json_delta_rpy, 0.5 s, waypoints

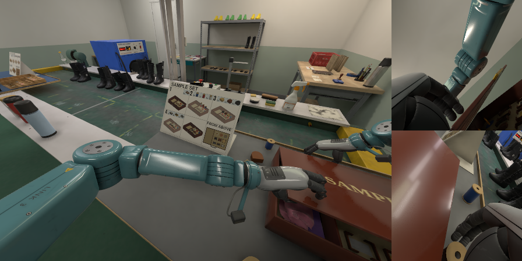R 524 -520 42, -9 1 -100, 73 68 -6, 51, tips 15 14 124, 21 79 125, 4 80 125. L 320 -268 166, -6 -73 -68, 6 68 -73, 36, tips 15 -21 125, 21 -73 125, 4 -73 125. Base. Head 0 37. Camera 161 0 489, 80 0 -60, 0 -100 0

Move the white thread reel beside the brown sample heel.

{"right": {"position": {"x": -0.1, "y": -0.3, "z": 0.2}, "grip": 0.40, "thumb": {"thumb_x": 0.2, "thumb_y": 6.9, "thumb_z": 0.0}, "index": {"index_x": 0.0, "index_y": -6.3, "index_z": -0.1}, "middle": {"middle_x": 0.3, "middle_y": -4.7, "middle_z": 0.0}}, "left": {"position": {"x": -0.4, "y": -0.6, "z": 0.3}, "rotation": {"roll": 0.2, "pitch": 0.0, "yaw": 0.0}, "grip": 0.36, "thumb": {"thumb_x": -0.1, "thumb_y": -2.7, "thumb_z": -0.8}, "index": {"index_x": 0.0, "index_y": -0.1, "index_z": 0.0}, "middle": {"middle_x": -0.5, "middle_y": -0.5, "middle_z": 0.3}}, "base": {"forward": 0.0, "left": -0.1, "turn_left": 0.0}, "head": {"pan": 0.1, "tilt": 0.0}}
